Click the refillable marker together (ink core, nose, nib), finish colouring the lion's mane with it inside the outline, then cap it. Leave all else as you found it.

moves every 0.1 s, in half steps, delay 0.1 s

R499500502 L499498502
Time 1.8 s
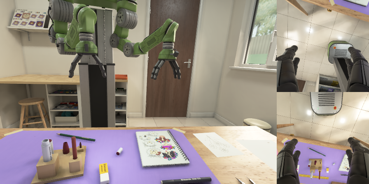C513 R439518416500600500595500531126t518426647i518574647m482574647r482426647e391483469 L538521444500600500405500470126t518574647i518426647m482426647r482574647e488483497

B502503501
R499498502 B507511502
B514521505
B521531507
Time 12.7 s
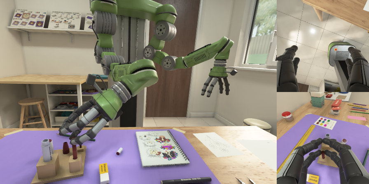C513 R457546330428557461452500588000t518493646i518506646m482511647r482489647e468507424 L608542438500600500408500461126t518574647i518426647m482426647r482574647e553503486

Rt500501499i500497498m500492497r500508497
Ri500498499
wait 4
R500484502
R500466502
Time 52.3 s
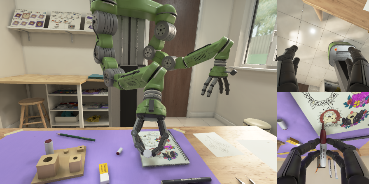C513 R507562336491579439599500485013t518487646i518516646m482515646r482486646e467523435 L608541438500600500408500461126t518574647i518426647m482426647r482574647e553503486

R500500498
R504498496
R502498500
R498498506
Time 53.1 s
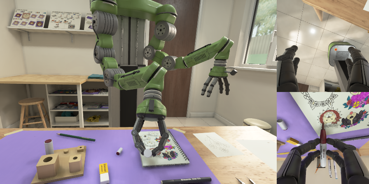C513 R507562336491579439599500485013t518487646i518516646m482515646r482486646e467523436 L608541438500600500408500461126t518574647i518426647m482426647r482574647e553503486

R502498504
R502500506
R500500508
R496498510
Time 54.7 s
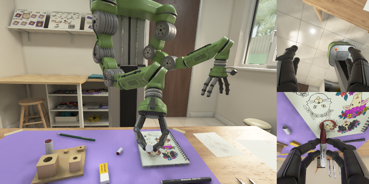C513 R509562341491579439599500485013t518487646i518516646m482515646r482486646e466524439 L608541438500600500408500461126t518574647i518426647m482426647r482574647e553503486

R506500506
R506500504
R506498502
R506498500
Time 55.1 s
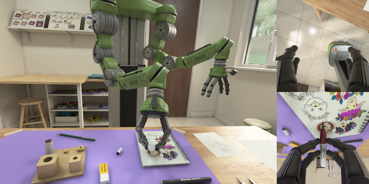C513 R510562342491579439599500485013t518487646i518516646m482515646r482486646e467524439 L608541438500600500408500461126t518574647i518426647m482426647r482574647e553503486

R508498500
R508498500
R506500498
R506500496
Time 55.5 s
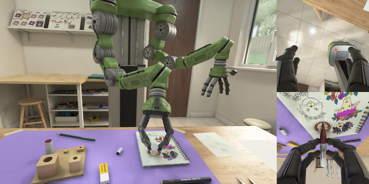C513 R512562342491579439599500485013t518487646i518516646m482515646r482486646e468524438 L608541438500600500408500461126t518574647i518426647m482426647r482574647e553503486

R506498496
R506498496
R504498494
R502498494
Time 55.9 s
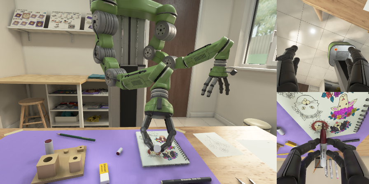C513 R514562340491579439599500485013t518487646i518516646m482515646r482486646e470523436 L608541438500600500408500461126t518574647i518426647m482426647r482574647e553503486

R502498494
R502498492
R500500494
R498500496
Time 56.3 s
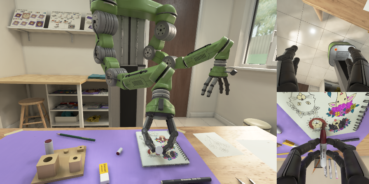C513 R514562339491579439599500485013t518487646i518516646m482515646r482486646e470523435 L608541438500600500408500461126t518574647i518426647m482426647r482574647e553503486

R504498498
R512498500
R508498504
R500500508
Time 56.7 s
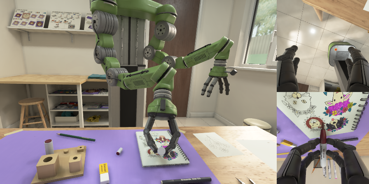C513 R516562338491579439599500485013t518487646i518516646m482515646r482486646e471522434 L608541438500600500408500461126t518574647i518426647m482426647r482574647e553503486

R500500508
R504498506
R498498504
R490500502
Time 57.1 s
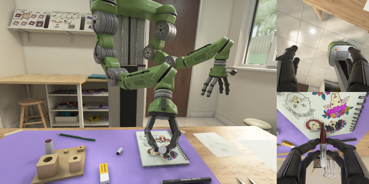C513 R517562340491579439599500485013t518487646i518516646m482515646r482486646e471522435 L608541438500600500408500461126t518574647i518426647m482426647r482574647e553503486

R490500504
R494498506
R500498508
R502500508
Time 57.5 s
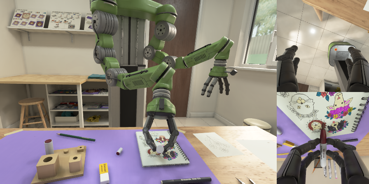C513 R515562341491579439599500485013t518487646i518516646m482515646r482486646e470523436 L608541438500600500408500461126t518574647i518426647m482426647r482574647e553503486

R496500506
R490498502
R490498502
R494498504
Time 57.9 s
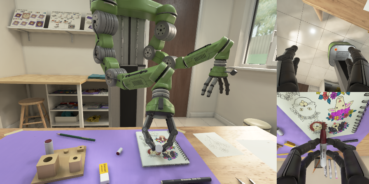C513 R514562341491579439599500485013t518487646i518516646m482515646r482486646e470523437 L608541438500600500408500461126t518574647i518426647m482426647r482574647e553503486

hold
hold
hold
R500500506
R500500508
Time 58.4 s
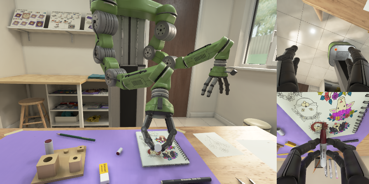C513 R514562342491579439599500485013t518487646i518516646m482515646r482486646e469523437 L608541438500600500408500461126t518574647i518426647m482426647r482574647e553503486

R494498502
R488498498
R490498500
R494500504
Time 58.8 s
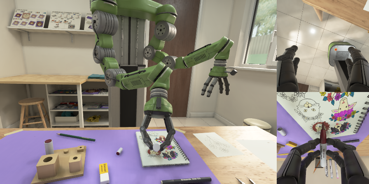C513 R513562342491579439599500485013t518487646i518516646m482515646r482486646e468524438 L608541438500600500408500461126t518574647i518426647m482426647r482574647e553503486

R498500508
R498498508
R494498502
R488500496
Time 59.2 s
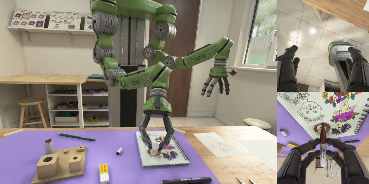C513 R512562343491579439599500485013t518487646i518516646m482515646r482486646e468524438 L608541438500600500408500461126t518574647i518426647m482426647r482574647e553503486

R490500496
R494498502
R494498506
R494500508
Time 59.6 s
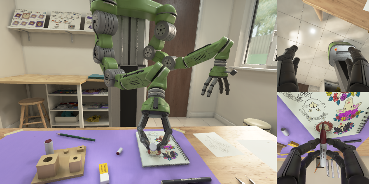C513 R511562343491579439599500485013t518487646i518516646m482515646r482486646e467524439 L608541438500600500408500461126t518574647i518426647m482426647r482574647e553503486

R494498502
R494498496
R494500494
R494500498
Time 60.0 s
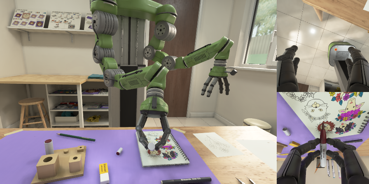C513 R510562342491579439599500485013t518487646i518516646m482515646r482486646e467524439 L608541438500600500408500461126t518574647i518426647m482426647r482574647e553503486

R492498504
R490498506
R492498500
R496498494e500492496 Le500502500
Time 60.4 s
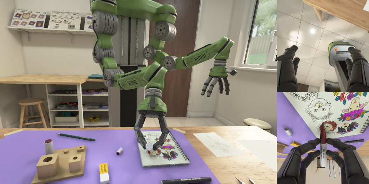C513 R508562342491579439599500485013t518487646i518516646m482515646r482486646e466525440 L608541438500600500408500461126t518574647i518426647m482426647r482574647e553503486

R498500494
R496500498
R492498502
R488498504m501484494
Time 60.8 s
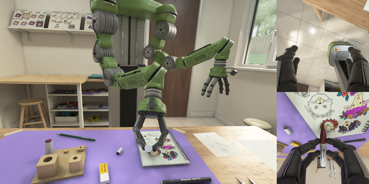C513 R508562342491579439599500485013t518487646i518516646m482515646r482486646e466524439 L608542438500600500408500461126t518574647i518426647m482426647r482574647e553503486

R492500500
R498498494
R500498492
R498500496
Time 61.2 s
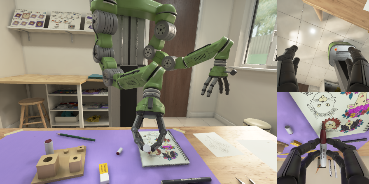C513 R507562341491579439599500485013t518487646i518516646m482516646r482486646e466524439 L608541438500600500408500461126t518574647i518426647m482426647r482574647e553503486

R492498500
R488498500
R494498498
R502498494
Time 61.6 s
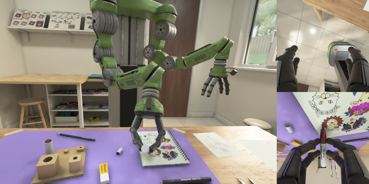C513 R506562340491579439599500485013t518487646i518516646m482516646r482486646e465524439 L608541438500600500408500461126t518574647i518426647m482426647r482574647e553503486

R504500494
R500500496
R492498498
R488498498
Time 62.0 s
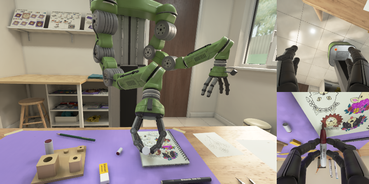C513 R506562339491579439599500485013t518487646i518516646m482516646r482487646e466523438 L608542438500600500408500461126t518574647i518426647m482426647r482574647e553503486

R496498496
R504498494
hold
R500500498
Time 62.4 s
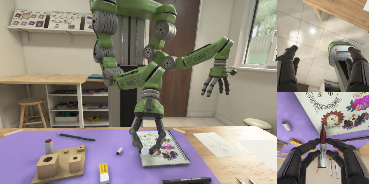C513 R506562337491579439599500485013t518487646i518516646m482516646r482487646e466523437 L608541438500600500408500461126t518574647i518426647m482426647r482574647e553503486

R496500496
R494498496
R498498498
R504498498
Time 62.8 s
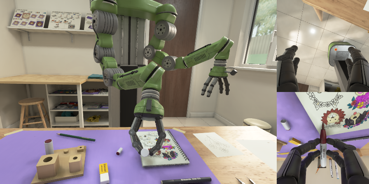C513 R505562337491579439599500485013t518487646i518516646m482516646r482487646e466523437 L608541438500600500408500461126t518574647i518426647m482426647r482574647e553503486

R506500498
R502498496
R500498496
R498498498
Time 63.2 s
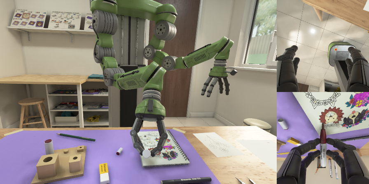C513 R506562336491579439599500485013t518487646i518516646m482516646r482487646e467523436 L608541438500600500408500461126t518574647i518426647m482426647r482574647e553503486

R496498498
hold
R502500500
R508500502
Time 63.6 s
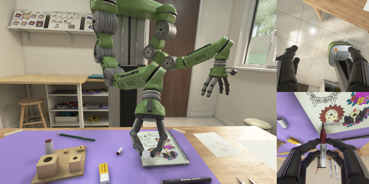C513 R506562335491579439599500485013t518487646i518516646m482516646r482487646e467523435 L608541438500600500408500461126t518574647i518426647m482426647r482574647e553503486

R506498502
R502498500
hold
hold
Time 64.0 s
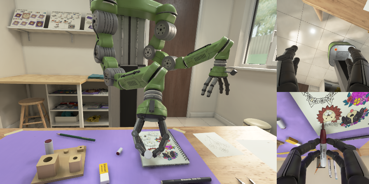C513 R507562335491579439599500485013t518487646i518516646m482516646r482487646e468523435 L608541438500600500408500461126t518574647i518426647m482426647r482574647e553503486

hold
R500494502
R500488502
R504488500
R506492500
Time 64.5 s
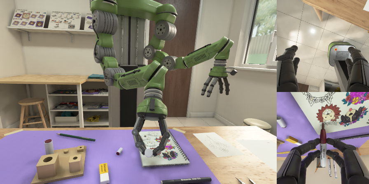C513 R508560335491579439599500485013t518487646i518516646m482516646r482487646e468522435 L608541438500600500408500461126t518574647i518426647m482426647r482574647e553503486

R508498502
R508504502
R504506502i501480492m501483493r501516493
R500504502
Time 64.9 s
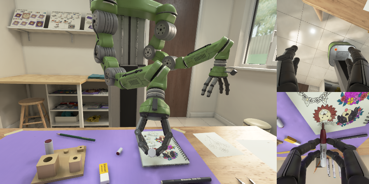C513 R510561335491579439599500485013t518487646i518516646m482516646r482487646e469522434 L608541438500600500408500461126t518574647i518426647m482426647r482574647e553503486

R498504500
R498504500
R500500500
R504500500
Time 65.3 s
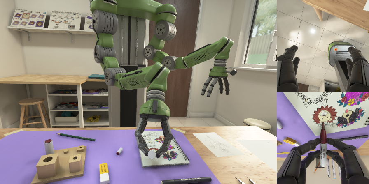C513 R510562335491579439599500485013t518487646i518516646m482516646r482486646e469522434 L608541438500600500408500461126t518574647i518426647m482426647r482574647e553503486

R510500502
R516498504
hold
R498498502
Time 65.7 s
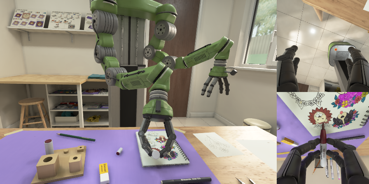C513 R512562335491579439599500485013t518487646i518516646m482516646r482487646e470522433 L608541438500600500408500461126t518574647i518426647m482426647r482574647e553503486

R490500502
R486500500
R486498500
R490498502
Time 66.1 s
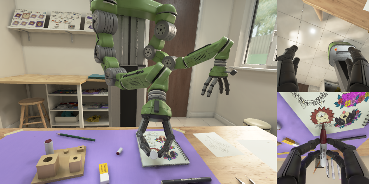C513 R510562335491579439599500485013t518487646i518516646m482516646r482486646e469522434 L608541438500600500408500461126t518574647i518426647m482426647r482574647e553503486

R494498502i501479491m501483493r501516493
R498498500
R498500498
hold
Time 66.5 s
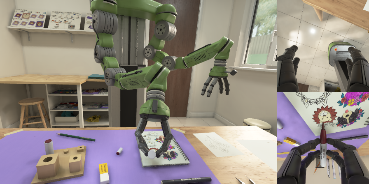C513 R509562335491579439599500485013t518487646i518516646m482516646r482486646e469522434 L608541438500600500408500461126t518574647i518426647m482426647r482574647e553503486

R498498498
R500498498
hold
R502498502
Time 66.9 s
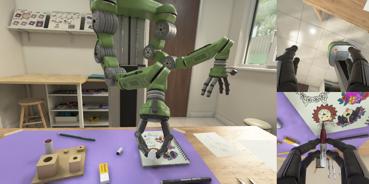C513 R510562334491579439599500485013t518487646i518516646m482516646r482487646e469522434 L608541438500600500408500461126t518574647i518426647m482426647r482574647e553503486

R506498502
R508498502
R508500502
R506500502
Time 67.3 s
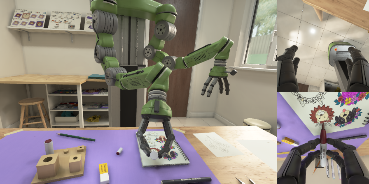C513 R511562334491579439599500485013t518487646i518516646m482516646r482487646e470522433 L608541438500600500408500461126t518574647i518426647m482426647r482574647e553503486

R504498502
hold
R500498502
hold
hold
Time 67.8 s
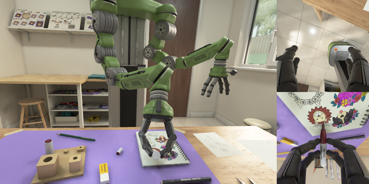C513 R512562335491579439599500485013t518487646i518516646m482516646r482487646e470522433 L608541438500600500408500461126t518574647i518426647m482426647r482574647e553503486

hold
R498492502
R496484506
R479482524
R461484545
R453484553
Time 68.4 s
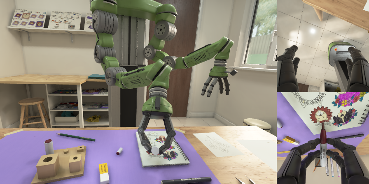C513 R510559337491579439599500485013t518487646i518516646m482516646r482487646e469522435 L608542438500600500408500461126t518574647i518426647m482426647r482574647e553503486

R455484551
R471490531
R490498510
hold
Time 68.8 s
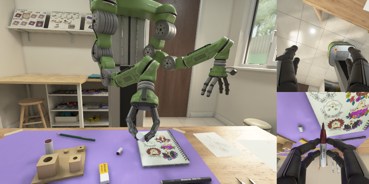C513 R502556347491579439599500486013t518487646i518516646m482516646r482486646e461524444 L608541438500600500408500461126t518574647i518426647m482426647r482574647e553503486

hold
hold
hold
R488490500498494510500
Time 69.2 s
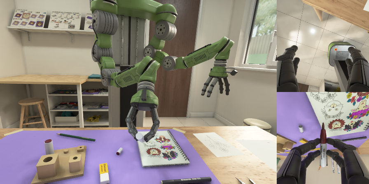C513 R502557346491579439599500485013t518487646i518516646m482516646r482487646e462524444 L608542438500600500408500461126t518574647i518426647m482426647r482574647e553503486

R478482495497486522500
R466472489497478534500
R454466485497472546500
R450464485499470552500
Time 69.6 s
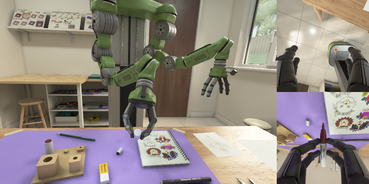C513 R496552345484575436598519498013t518487646i518516646m482516646r482487646e461523444 L608541438500600500408500461126t518574647i518426647m482426647r482574647e553503486

R450468487501470554500
R448472485505472556500
R448474483507474558500
R450478485511476558500
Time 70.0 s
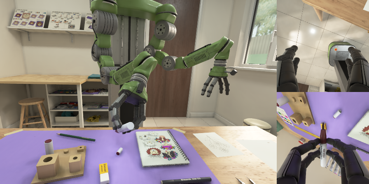C513 R486546341471568433583553517013t518487646i518516646m482516646r482487646e461521444 L608541438500600500408500461126t518574647i518426647m482426647r482574647e553503486

R450482485515476558500
R450484485517478558500
R450488485519480560500i501478490m501482493r501516494
R450490485523482561500
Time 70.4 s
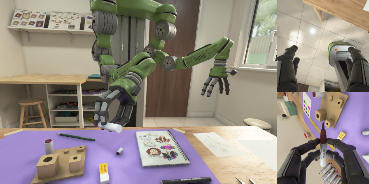C513 R473541337453557433543581540013t518487646i518516646m482516646r482487646e461519442 L608541438500600500408500461126t518574647i518426647m482426647r482574647e553503486

R450494483527486559500
R450496483531488559500
R450498483535488559500
R450500485539490557500
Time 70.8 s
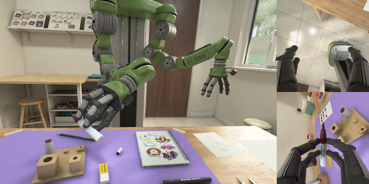C513 R464540334439548437505581558013t519487646i518516646m482515646r482486646e462518439 L608541438500600500408500461126t518574647i518426647m482426647r482574647e553503486

R450504485541492555500
R450504483543494553500
R450506483547496553500
R450508483551498551500
